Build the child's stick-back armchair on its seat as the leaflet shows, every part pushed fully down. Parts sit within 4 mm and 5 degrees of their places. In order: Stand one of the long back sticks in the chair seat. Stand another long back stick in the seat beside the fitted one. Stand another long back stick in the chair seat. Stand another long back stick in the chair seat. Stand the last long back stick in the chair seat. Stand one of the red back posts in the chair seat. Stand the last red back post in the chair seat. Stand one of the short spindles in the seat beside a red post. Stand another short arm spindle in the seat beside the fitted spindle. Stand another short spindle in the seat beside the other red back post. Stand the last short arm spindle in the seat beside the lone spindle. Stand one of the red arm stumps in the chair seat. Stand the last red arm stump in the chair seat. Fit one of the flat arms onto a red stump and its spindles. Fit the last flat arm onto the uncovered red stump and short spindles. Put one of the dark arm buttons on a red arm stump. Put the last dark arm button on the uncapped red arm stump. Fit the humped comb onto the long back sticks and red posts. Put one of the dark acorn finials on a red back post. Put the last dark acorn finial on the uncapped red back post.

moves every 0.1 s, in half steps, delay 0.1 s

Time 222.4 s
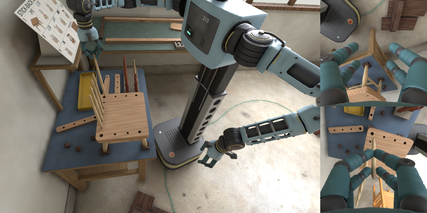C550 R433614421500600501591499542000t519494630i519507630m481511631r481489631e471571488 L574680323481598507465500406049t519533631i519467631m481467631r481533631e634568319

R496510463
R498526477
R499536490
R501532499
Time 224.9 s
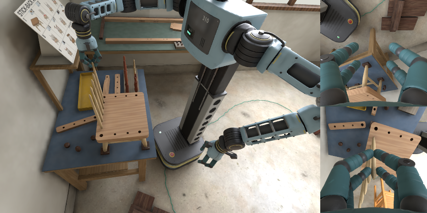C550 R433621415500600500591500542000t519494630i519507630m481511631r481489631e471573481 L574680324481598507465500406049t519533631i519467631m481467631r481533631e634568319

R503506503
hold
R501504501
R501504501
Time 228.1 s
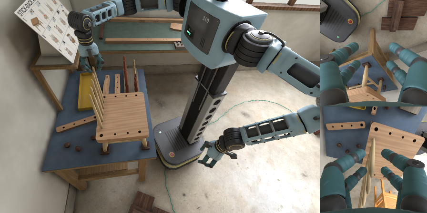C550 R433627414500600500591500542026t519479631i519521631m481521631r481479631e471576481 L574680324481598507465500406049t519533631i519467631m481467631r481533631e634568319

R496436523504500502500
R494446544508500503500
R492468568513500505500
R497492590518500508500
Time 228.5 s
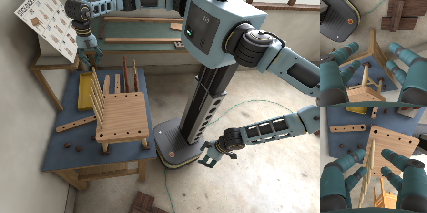C550 R432618418498600502591501542026t519479631i519521631m481521631r481479631e471572482 L574680323481598507465500406049t519533631i519467631m481467631r481533631e634568319

R505512611522500509500
R518524620524500511500
R531534624527500511500
R544542620527500511500
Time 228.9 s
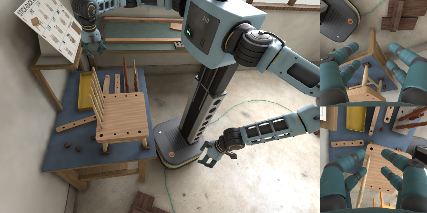C550 R432620435492599514591501542026t519479631i519521631m481521631r481479631e472571493 L574680324481598507465500406049t519533631i519467631m481467631r481533631e634568319

R553546615527500511500
R563550611528500509500
R568552606528500509500
R573554604528500509500
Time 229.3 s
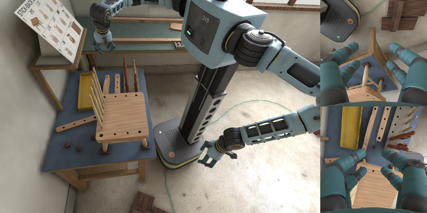C550 R440627454486595528591501542026t519479631i519521631m481521631r481479631e478572508 L574680324481598507465500406049t519533631i519467631m481467631r481533631e634568319

R576554602527500511500
R576554599522500509500
R576552596517500506500
R564550583
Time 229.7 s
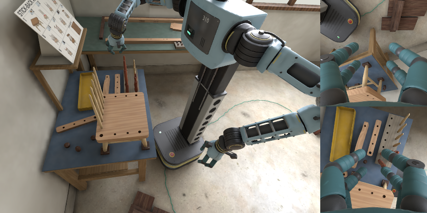C550 R452636471480589541591501542026t519479631i519521631m481521631r481479631e485573519 L574680324481598507465500406049t519533631i519467631m481467631r481533631e634568319

R545546562506502500500
R524538538
hold
hold
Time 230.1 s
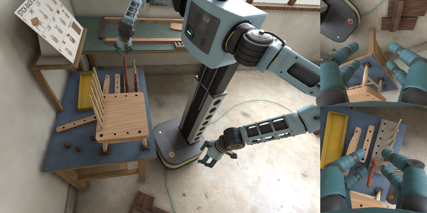C550 R459643481479587544591501542026t519479631i519521631m481521631r481479631e492573526 L574680324481598507465500406049t519533631i519467631m481467631r481533631e634568319

hold
hold
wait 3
R501500499
hold
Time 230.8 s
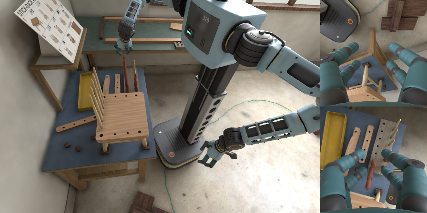C550 R459644481480587544591500541026t519479631i519521631m481521631r481479631e492573527 L574680324481598507465500406049t519533631i519467631m481467631r481533631e634568319

hold
hold
R501512504
R500526506
R500540508
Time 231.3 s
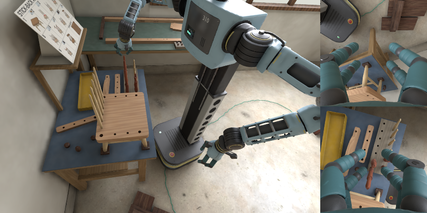C550 R459644481480587544591500541026t519479631i519521631m481521631r481479631e492573526 L574680324481598507465500406049t519533631i519467631m481467631r481533631e634568319

R500544508
R500542508
R500536508
R501524507
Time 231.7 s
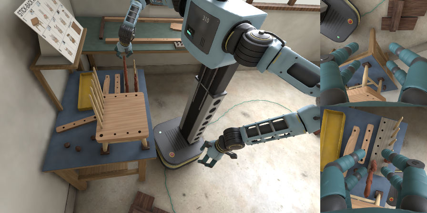C550 R458651482480587544591500541026t519479631i519521631m481521631r481479631e491575526 L574680324481598507465500406049t519533631i519467631m481467631r481533631e634568319

hold
R501504501
Rt500505500i500494500m500495500r500506500e497494500
hold
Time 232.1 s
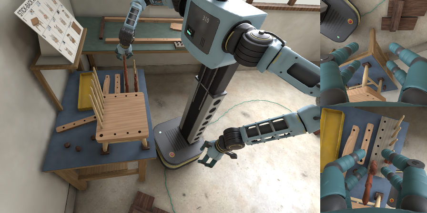C550 R458654483480587544591500541026t519479631i519521631m481521631r481479631e491576525 L574680324481598507465500406049t519533631i519467631m481467631r481533631e634568319

Rt500505500m500495500r500506500
Rt500505500i500494500m500495500r500506500
Rt500505500i500494500m500495500r500506500
Rt500505500i500494500m500495500r500506500
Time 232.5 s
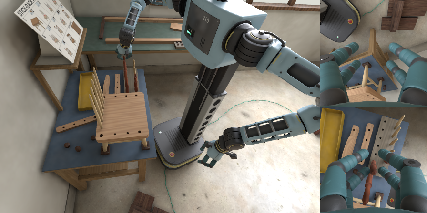C550 R458654483480587544591500541013t519485631i519515631m481516631r481486631e491575525 L574680324481598507465500406049t519533631i519467631m481467631r481533631e634568319

Rt500505500i500494500m500497500r500503500
Rt500505500i500494500m500499500r500501500
Rt500505500i500495500r500500499
Rt500502499i500496499m500494498r500506498
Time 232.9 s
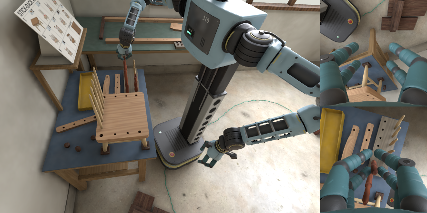C550 R458654483480587544591500541000t519491631i519507631m481514632r481488632e491575525 L574680324481598507465500406049t519533631i519467631m481467631r481533631e634568319

Rt500508495i500487492m500483492r500517492
Rt500510494i500484490m500480491r500520490
Rt500503499i500495497m500491497r500510497
Rt500500499i500498499m500494498r500507498
Rt500500499i500498499
Rt500501499
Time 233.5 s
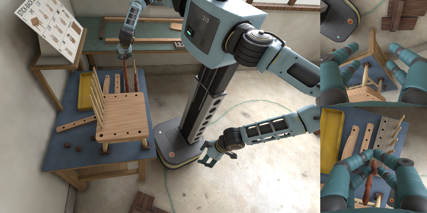C550 R458654483480587544591500542000t519493630i519506630m481513632r481489632e491575525 L574680324481598507465500406049t519533631i519467631m481467631r481533631e634568319

Rt500501500
R501486501
R501462501
R500438500500498500500
R499424501
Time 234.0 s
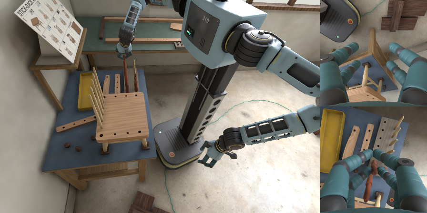C550 R458651483480587544591500542000t519492630i519506630m481513632r481489632e491575526 L574680324481598507465500406049t519533631i519467631m481467631r481533631e634568319

R493424498500496500500t500502499
R486434497500492500500
R476444489500488500500i500497499
R468452483500482500500t500502500
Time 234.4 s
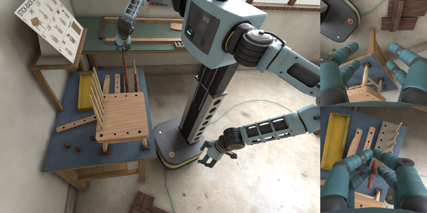C550 R457639482478588543590500544000t519492630i519506630m481513632r481489632e493571528 L574680324481598507465500406049t519533631i519467631m481467631r481533631e634568319

R458456476500478500500
R450460467500472500500
R441460457500468500500t500502499
R434462447501462501500
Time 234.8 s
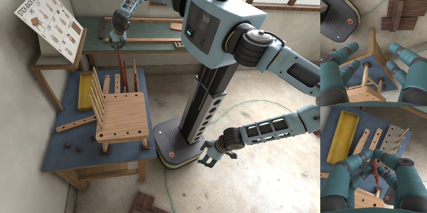C550 R449632478473588540583500556000t519493631i519506631m481513632r481489632e491570527 L574680324481598507465500406049t519533631i519467631m481467631r481533631e634568319

R427464437500458503500
R425466428499454501500e462494456
R424466421499452501500
R424466415499450501500
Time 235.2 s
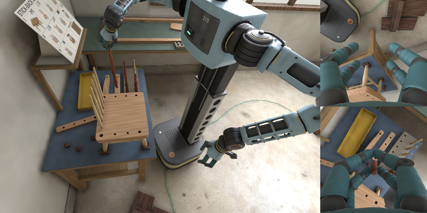C550 R437627467465588533568500573000t519493630i519506631m481513632r481489632e486570521 L574680324481598507465500406049t519533631i519467631m481467631r481533631e634568319

R427466410499450501500
R431466406499450501500
R434466403500450503500
R438468402500450503500
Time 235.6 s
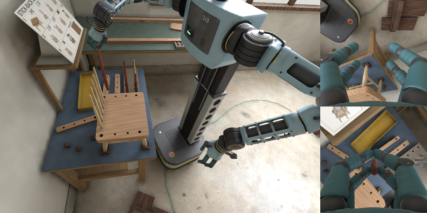C550 R425621452457588522545500589000t519493630i519506631m481513632r481489632e479569511 L574680324481598507465500406049t519533631i519467631m481467631r481533631e634568319

R441468399499450501500
R444468396499452501500
R450468394499450501500
R453468391497450503500
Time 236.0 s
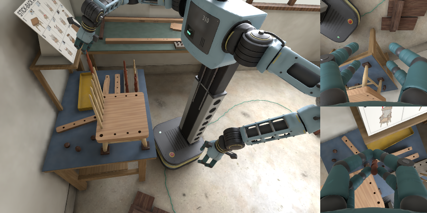C550 R415616435453588510520499598000t519493630i519506631m481513632r481489632e474569500 L574680324481598507465500406049t519533631i519467631m481467631r481533631e634568319

R459468391497450503500
R463468390497450503500
R469466387497450503500
R474468384499450501500
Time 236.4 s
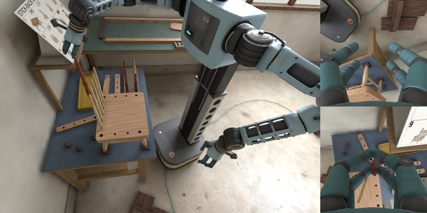C550 R408611416452588496492500600000t519493630i519506631m481513632r481489632e471567488 L574680324481598507465500406049t519533631i519467631m481467631r481533631e634568319

R483468385499452501500
R490468384499452501500
R500468385497452503500
R508470386497450503500
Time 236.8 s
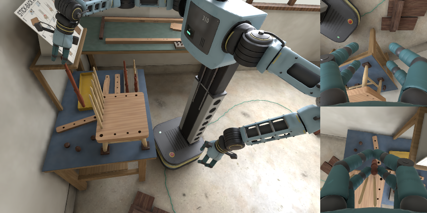C550 R404606397455588484465500594000t519493630i519506631m481513632r481489632e470565473 L574680324481598507465500406049t519533631i519467631m481467631r481533631e634568319

R519470389497450503500
R531472389499452501500
R543476394499454501500
R556478399499458501500
